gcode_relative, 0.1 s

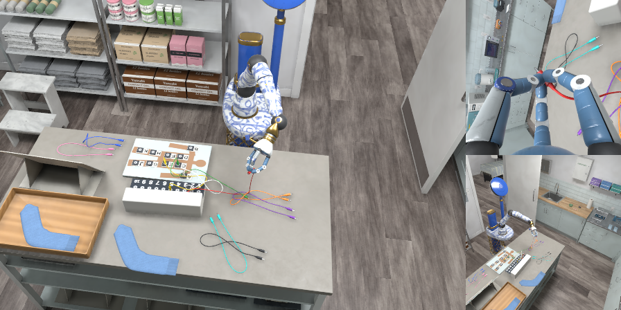R 699 80 313, 76 -42 -50, -44 24 -87, 1, tips 0 -5 143, 10 1 144, -10 2 144. Base. Camera 1872 105 1796, -64 -6 -76, -11 99 1

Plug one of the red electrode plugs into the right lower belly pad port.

G91 G1 X-6.8 Y-0.4 Z24.1 A-1.1 B-2.1 C0.6 S16.3
